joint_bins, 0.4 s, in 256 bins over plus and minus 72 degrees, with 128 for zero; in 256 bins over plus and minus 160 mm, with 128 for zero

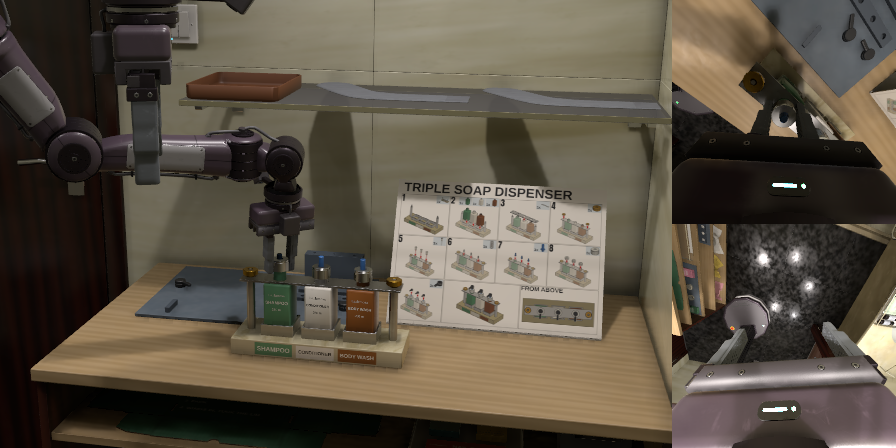R joints 1 135 -6 104 -72 42 109, 389 -470 538, 0 0 -100, 0 -100 0, 110. L joints 29 9 1 60 -16 -91 -61, 584 314 164, -4 13 -99, 95 31 0, 32. Torso joints 928. Base. Camera 424 -1346 721, 15 95 -28, 99 -16 1

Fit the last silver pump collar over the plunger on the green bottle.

128 128 128 128 128 128 128 255 128 128 128 128 128 128 128 96 128 128 128 128
